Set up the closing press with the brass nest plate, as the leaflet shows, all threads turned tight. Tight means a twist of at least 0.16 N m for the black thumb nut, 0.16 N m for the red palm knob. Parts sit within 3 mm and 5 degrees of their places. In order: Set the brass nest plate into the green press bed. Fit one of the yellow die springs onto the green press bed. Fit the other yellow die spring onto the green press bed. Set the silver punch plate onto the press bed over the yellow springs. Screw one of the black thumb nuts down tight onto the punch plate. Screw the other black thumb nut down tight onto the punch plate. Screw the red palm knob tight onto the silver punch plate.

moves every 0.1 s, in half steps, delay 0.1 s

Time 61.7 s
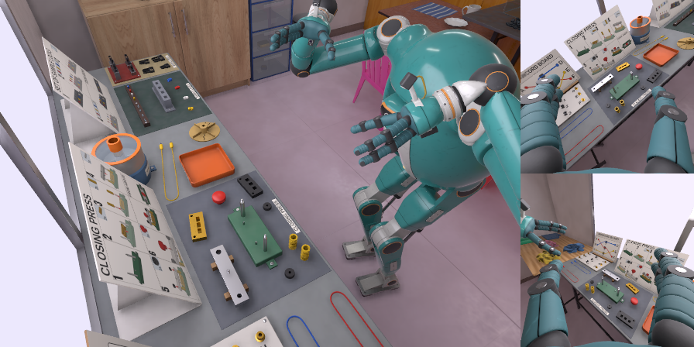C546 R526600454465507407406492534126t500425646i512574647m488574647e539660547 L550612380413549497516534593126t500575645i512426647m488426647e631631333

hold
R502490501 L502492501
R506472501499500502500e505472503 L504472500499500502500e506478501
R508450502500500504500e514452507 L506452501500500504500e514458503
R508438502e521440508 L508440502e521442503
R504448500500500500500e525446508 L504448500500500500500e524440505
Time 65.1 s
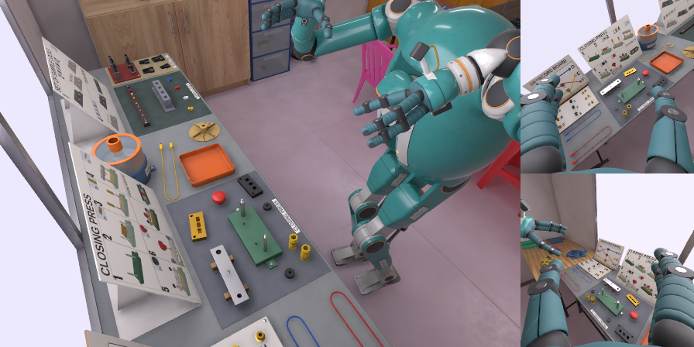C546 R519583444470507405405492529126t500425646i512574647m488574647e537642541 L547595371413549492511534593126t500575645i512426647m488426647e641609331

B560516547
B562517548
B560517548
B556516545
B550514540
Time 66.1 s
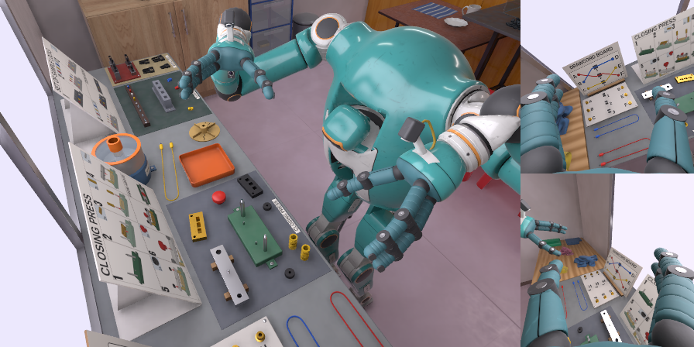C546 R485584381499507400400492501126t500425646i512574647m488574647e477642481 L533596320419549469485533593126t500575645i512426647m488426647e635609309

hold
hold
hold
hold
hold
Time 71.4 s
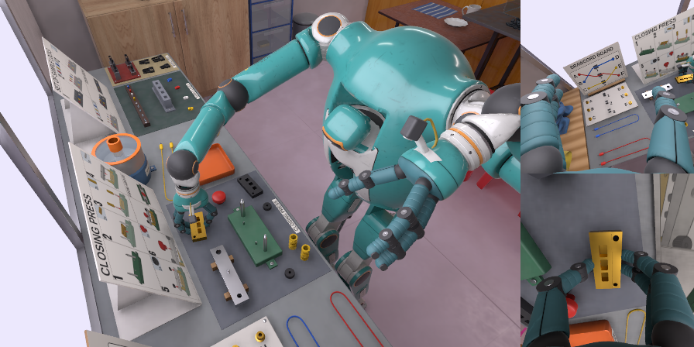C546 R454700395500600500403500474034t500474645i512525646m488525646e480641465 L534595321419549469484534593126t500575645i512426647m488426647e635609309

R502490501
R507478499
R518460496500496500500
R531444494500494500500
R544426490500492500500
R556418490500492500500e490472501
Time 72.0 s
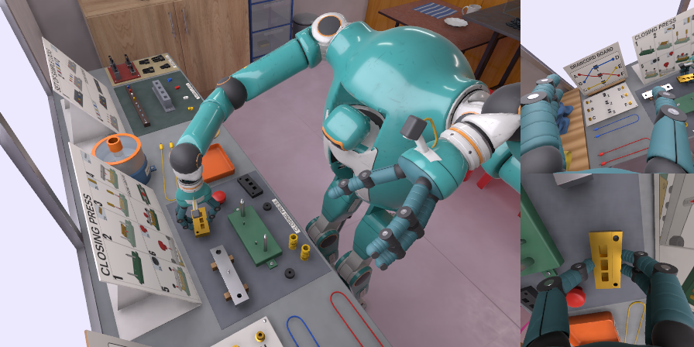C546 R458693394500600500404500472034t500474645i512525646m488525646e479639466 L534595321419549469484534593126t500575645i512426647m488426647e635609309

R564420488500490500500e490468497
R570430489500488500500e488460493
R576446488501488498500e489454491
R580462488501490498500e493460487
R583486487501490498500e502486480
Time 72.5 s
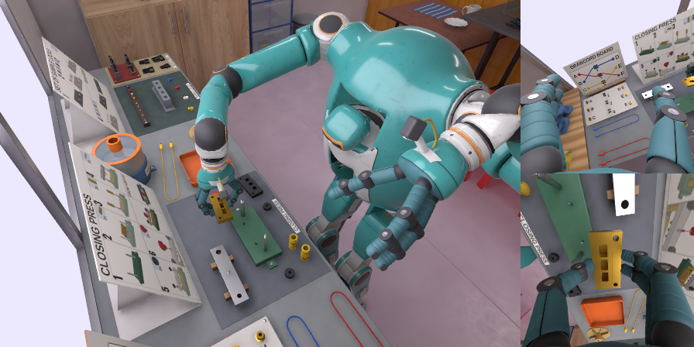C546 R475674391499600500407499462034t500474645i512525646m488525646e476630465 L534595321419549469484534593126t500575645i512426647m488426647e635609309

R579508487501490498500e510510478
R563534490499490497500e513526485
R542552491498490499500e513530493
R523566497500492500500
R507564499500494500500
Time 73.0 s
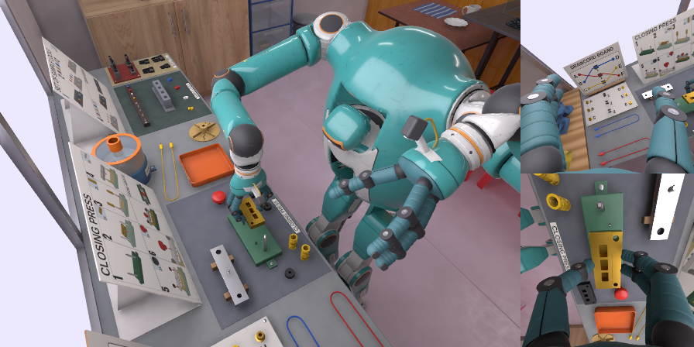C546 R493679388500600500411500454034t500474645i512525646m488525646e478632461 L534595321419549469484534593126t500575645i512426647m488426647e635608309

R500548500
R500530500
hold
R500502500
hold
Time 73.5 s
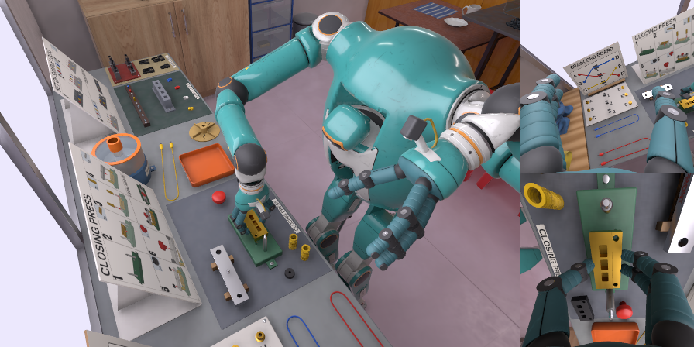C546 R494691388500600500412500452034t500474645i512525646m488525646e480638462 L534595321419549469484534593126t500575645i512426647m488426647e635608309

hold
R501500498
R500502496
R500504496
R500506496
R500508496
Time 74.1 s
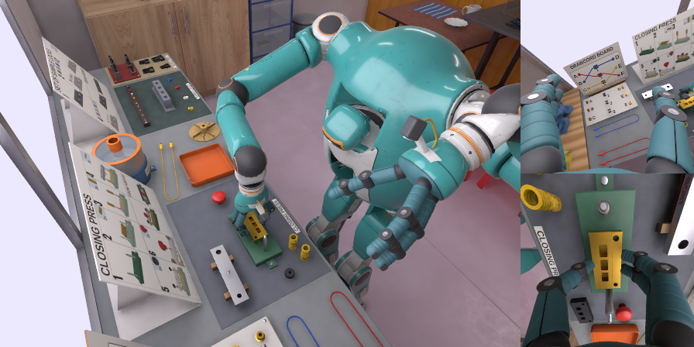C546 R494692387500600500412500452034t500474645i512525646m488525646e480638461 L534595321419549469484534593126t500575645i512426647m488426647e635608309

R501510498
R500510500
R500510500
R500508500
R500508500
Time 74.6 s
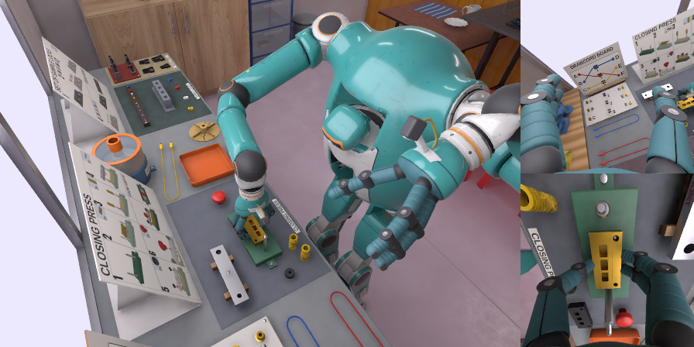C546 R494695387500600500412500452034t500474645i512525646m488525646e481639461 L534595321419549469484534593126t500575645i512426647m488426647e635608309

hold
R500502500
hold
R500502500500498500500
hold
hold
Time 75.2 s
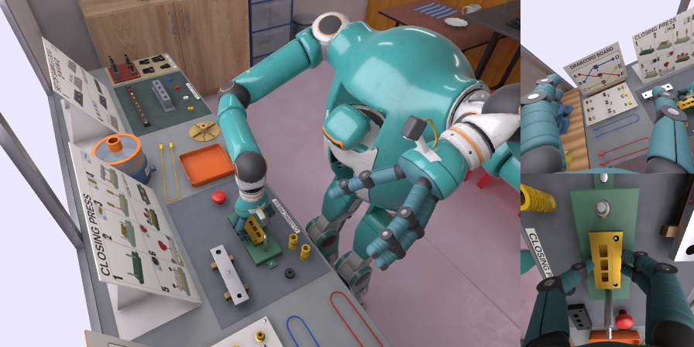C546 R494696387500600500413499451034t500474645i512525646m488525646e481640461 L534595321419549469484534593126t500575645i512426647m488426647e635608309

Rt500513496i500489497m500489497
R500500500t500501500i500499500m500499500
Rt500498500i500501500m500501500
R500498500500500500500t500498500i500503500m500503500
R500492500t500497500i500504500m500504500
R502484501497502501500t500501500i500499500m500499500
R507476499490506501500t500503500i500497500m500497500
R514472499484510500500t500508499i500493499m500493499
R526472499473518499500t500502500i500498500m500498500
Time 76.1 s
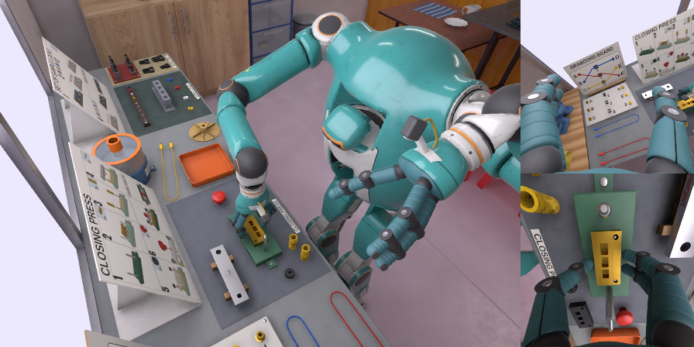C546 R495693387499600497412497453038t500472645i512527647m488527647e481639462 L534595321419549469484534593126t500575645i512426647m488426647e635609309

R535476499461524496500t500499500i500501500m500501500
R542484498454526492500
R546488496449528489500
R549492495447530488500e523562573
R550492496448528487500
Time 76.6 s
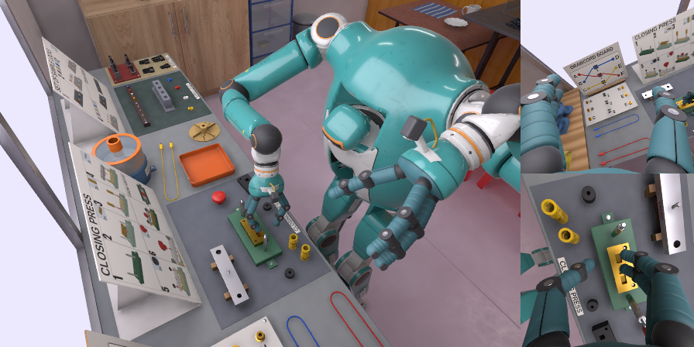C546 R504687385499592461404489475036t500473645i512526646m488526646e481649477 L534595321419549469484534593126t500575645i512426647m488426647e635609309

R551492494448528487500
R550494493448528487500
R544496495453524490500
R537496496461520492500
R525496496472514493500
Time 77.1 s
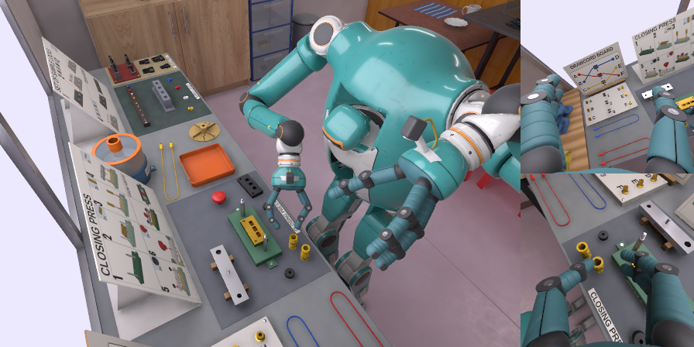C546 R517685383494565424400496505036t500473645i512526646m488526646e496670494 L534595321419549469484534593126t500575645i512426647m488426647e635609309

R514498499483510497500
hold
hold
R498500499500500500500
hold
R500502500t500503500i500497500m500498500
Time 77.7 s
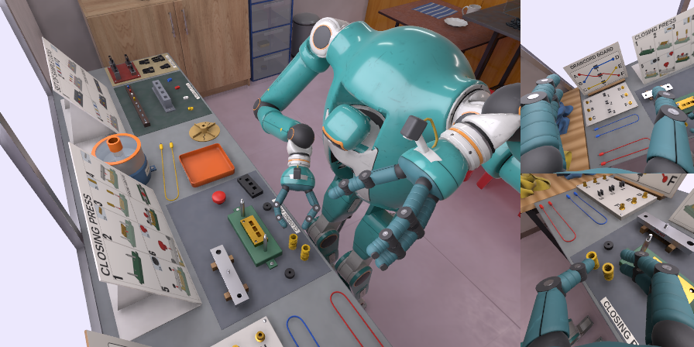C546 R521684382489554416401500513036t500473645i512526646m488526646e505677499 L534595321419549469484534593126t500575645i512426647m488426647e635608309

R501510498
R500520496t500502500e500500504
R499532493498500499500t500504499i500497499m500497499
R498540492t500499500i500500501m500501500
R499542493t500500501i500500501m500499500
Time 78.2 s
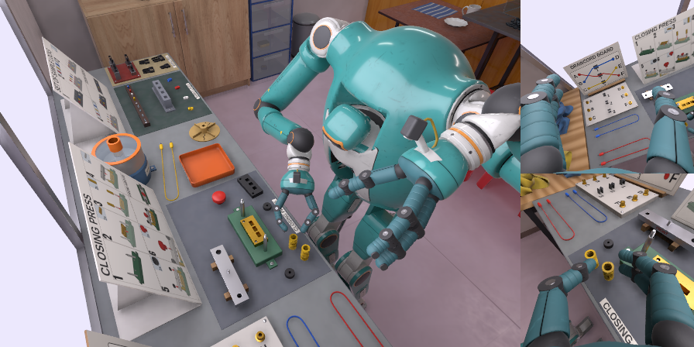C546 R521688381489554416401500513031t500476645i512524646m488524646e506678500 L534595321419549469484534593126t500575645i512426647m488426647e635608309

R499536493t500502501i500497501m500497501
R500526496t500504501i500494500
R499516497t500505500i500493499m500496500
Rt500506500i500494500m500495500
Rt500506500i500494500m500495500
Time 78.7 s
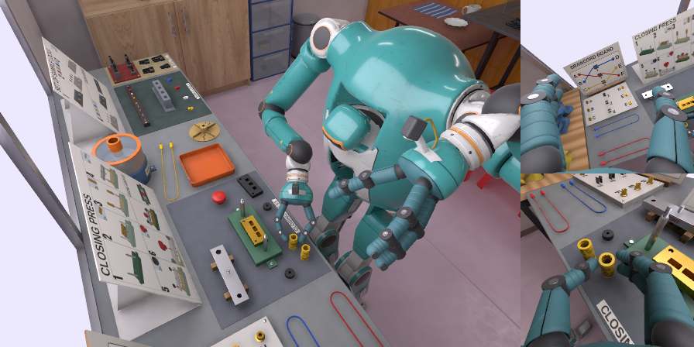C546 R521697380489553416401500513024t500479646i512519647m488521647e510680501 L534595321419549469484534593126t500575645i512426647m488426647e635608309

Rt500506500i500495500m500495500
Rt500500499i500499500m500495500
Rt500505498i500496498m500497499
Rt500510496i500492497m500494498
Rt500516494i500489496m500491496
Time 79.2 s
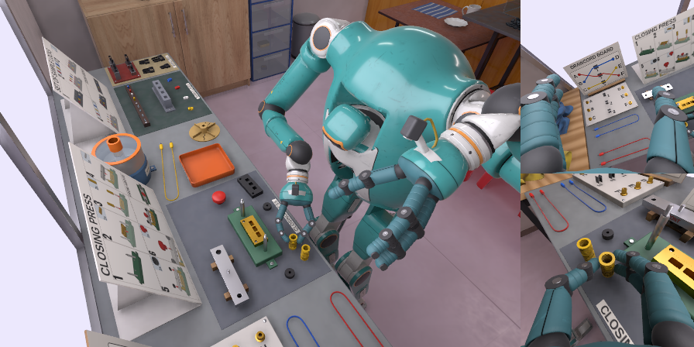C546 R521697380489553416401500513017t500482646i512516647m488517647e510680501 L534595321419549469484534593126t500575645i512426647m488426647e635608309

Ri500489496m500490496
Rt500515494i500488496m500489496
R499492502
R493482505m500489496
R480468512503502499500e471482502
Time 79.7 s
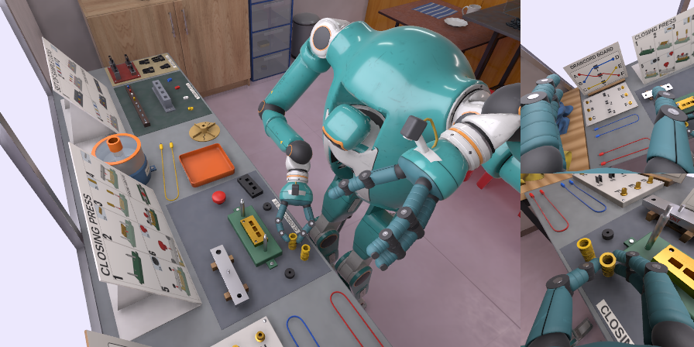C546 R521696380490553416401500513014t500484645i512515647m488517647e510680501 L534595321419549469484534593126t500575645i512426647m488426647e635608309

R467456523505504498500e462474506
R452446533505508498500e457466515
R441442540507510499500
R433444545507510499500
R431448546508510498500
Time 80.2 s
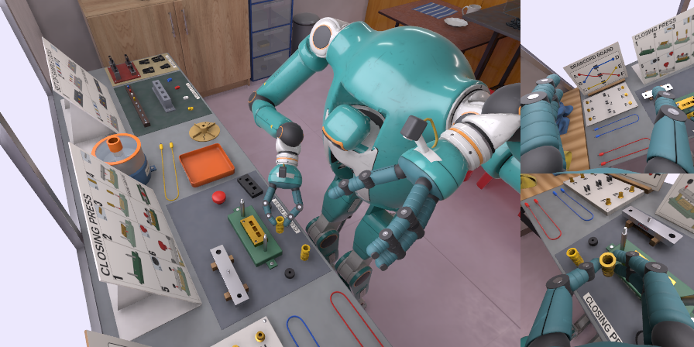C546 R510684387486557419402500518014t500484645i512515647m488517647e500672504 L534595321419549469484534593126t500575645i512426647m488426647e635609309

R427454548508512498500
R428462547507512499500e465444542
R438472541507508499500e473450540
R449482533504506500500e482462531
R468494521503506499500
